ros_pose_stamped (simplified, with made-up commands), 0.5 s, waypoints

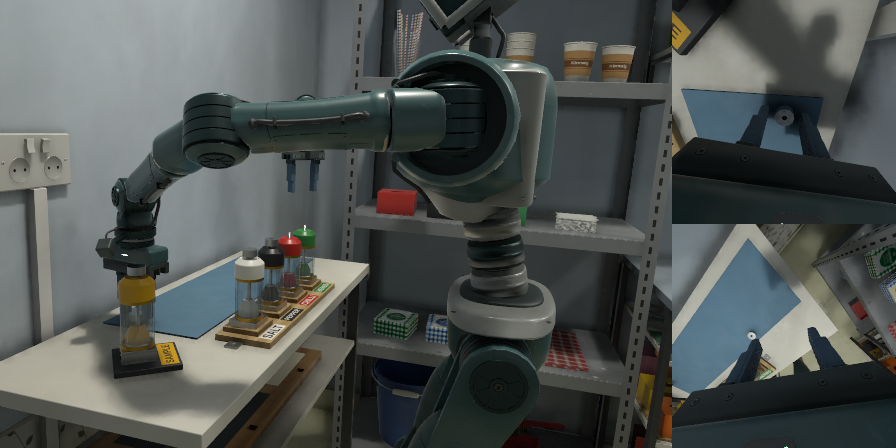R 474 -367 207, 0 0 -100, -49 -87 0, 65. L 581 184 26, 0 0 -100, 99 -15 0, 42. Base. Camera -21 978 369, 28 -94 -18, -96 -29 5
right_pose: {position: {x: 0.4737, y: -0.3665, z: 0.2067}, orientation: {x: -0.967, y: 0.253, z: 0.003, w: 0.001}}
right_gripper: {position: 0.0646}
left_pose: {position: {x: 0.5811, y: 0.1838, z: 0.0263}, orientation: {x: -0.758, y: -0.652, z: -0.002, w: 0.001}}
left_gripper: {position: 0.0419}
base: {forward: 0.0000, left: 0.0000, turn_left: 0.000}

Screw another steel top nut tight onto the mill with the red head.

left_pose: {position: {x: 0.5815, y: 0.1826, z: 0.0190}, orientation: {x: -0.758, y: -0.652, z: -0.003, w: 0.001}}
left_gripper: {position: 0.0019}
base: {forward: -0.0001, left: 0.0000, turn_left: 0.000}
